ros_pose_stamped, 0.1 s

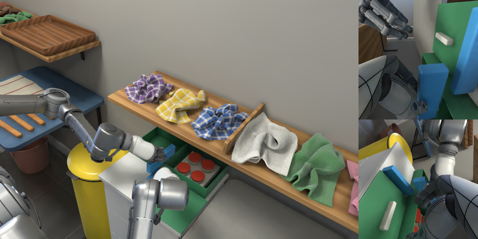R 534 -345 874, 57 -3 -82, 14 99 6, 59, tips 12 13 134, 25 88 135, 6 88 136, -11 43 71. L 630 -189 858, 81 -2 -59, -5 99 -10, 7, tips 16 -34 134, 19 -66 135, 7 -48 68, -11 -46 60. Base. Camera 57 -743 1637, 62 51 -60, 68 -73 7
right_pose: {position: {x: 0.5336, y: -0.3450, z: 0.8741}, orientation: {x: 0.075, y: 0.951, z: 0.007, w: 0.301}}
right_gripper: {position: 0.0589}
right_thumb: {thumb_x: 0.0124, thumb_y: 0.0132, thumb_z: 0.1342}
right_index: {index_x: 0.0253, index_y: 0.0882, index_z: 0.1353}
right_middle: {middle_x: 0.0063, middle_y: 0.0884, middle_z: 0.1356}
right_ring: {ring_x: -0.0106, ring_y: 0.0433, ring_z: 0.0710}
left_pose: {position: {x: 0.6298, y: -0.1886, z: 0.8576}, orientation: {x: -0.046, y: 0.890, z: -0.035, w: 0.452}}
left_gripper: {position: 0.0068}
left_thumb: {thumb_x: 0.0159, thumb_y: -0.0342, thumb_z: 0.1341}
left_index: {index_x: 0.0185, index_y: -0.0659, index_z: 0.1355}
left_middle: {middle_x: 0.0071, middle_y: -0.0484, middle_z: 0.0680}
left_ring: {ring_x: -0.0110, ring_y: -0.0464, ring_z: 0.0599}
base: {forward: 0.0000, left: 0.0000, turn_left: 0.000}

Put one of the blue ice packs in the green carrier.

right_pose: {position: {x: 0.5335, y: -0.3448, z: 0.8741}, orientation: {x: 0.075, y: 0.951, z: 0.007, w: 0.301}}
right_thumb: {thumb_x: 0.0123, thumb_y: 0.0134, thumb_z: 0.1342}
right_index: {index_x: 0.0252, index_y: 0.0883, index_z: 0.1354}
right_middle: {middle_x: 0.0063, middle_y: 0.0886, middle_z: 0.1356}
right_ring: {ring_x: -0.0106, ring_y: 0.0435, ring_z: 0.0708}
left_pose: {position: {x: 0.6598, y: -0.1965, z: 0.8581}, orientation: {x: -0.053, y: 0.890, z: -0.041, w: 0.452}}
left_gripper: {position: 0.0000}
left_thumb: {thumb_x: 0.0199, thumb_y: -0.0601, thumb_z: 0.1241}
left_index: {index_x: 0.0209, index_y: -0.0421, index_z: 0.1255}
left_middle: {middle_x: 0.0071, middle_y: -0.0476, middle_z: 0.0685}
left_ring: {ring_x: -0.0110, ring_y: -0.0463, ring_z: 0.0602}
